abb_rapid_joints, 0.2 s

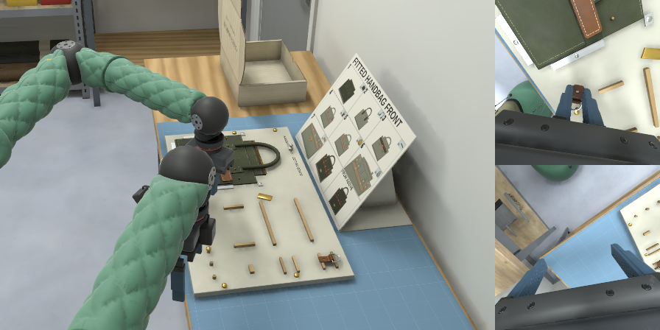R joints 109 23 -85 106 -69 97 -95, 637 74 248, 0 0 -100, 0 100 0, 110. L joints 125 88 -119 121 94 -95 -74, 565 549 61, 0 0 -100, 96 -28 0, 17. Torso joints 487. Base. Camera 865 -775 1101, -13 80 -58, 98 18 4
T_ROB_R: MoveAbsJ [109.4,23.0,-84.9,106.1,-69.5,96.8,-94.8], vmax, fine, tool0;
T_ROB_R: g_MoveTo 110.0;
T_ROB_L: MoveAbsJ [125.1,88.3,-118.5,121.3,93.7,-95.0,-73.6], vmax, fine, tool0;
T_ROB_L: g_MoveTo 16.7;
Set_torso [487.3];
Set_base [0.0,0.0,0.0];

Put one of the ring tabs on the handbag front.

T_ROB_L: MoveAbsJ [124.3,88.3,-116.8,119.7,94.2,-96.0,-58.0], vmax, fine, tool0;
T_ROB_L: g_MoveTo 0.2;
